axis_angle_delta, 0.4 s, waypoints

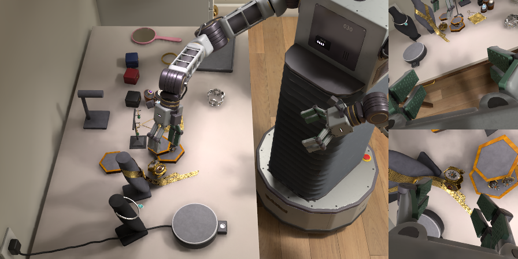R 777 -174 124, 38 16 -91, -92 1 -38, 81. L 466 166 218, 56 -62 -55, -76 -65 -4, 112. Camera 1389 686 1432, -42 -49 -76, -73 68 -2

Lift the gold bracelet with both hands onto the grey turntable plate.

right position: 2.0 0.5 -0.5; rotation: -0.92 -0.25 0.29 3.3
left position: 0.0 0.0 0.0; rotation: -0.10 -0.88 -0.46 0.1
